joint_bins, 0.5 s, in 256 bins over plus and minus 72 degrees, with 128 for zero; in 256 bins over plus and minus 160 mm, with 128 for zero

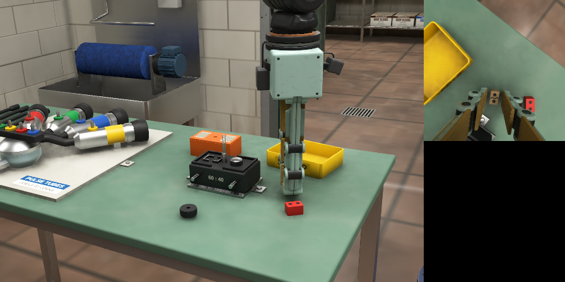R joints 31 49 96 0 35 30, 735 -427 34, 0 0 -100, 88 48 0, 32. Torso joints 163. Camera 1541 -139 424, -82 -46 -35, -47 88 -4

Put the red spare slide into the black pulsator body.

122 127 118 128 139 120 104 128
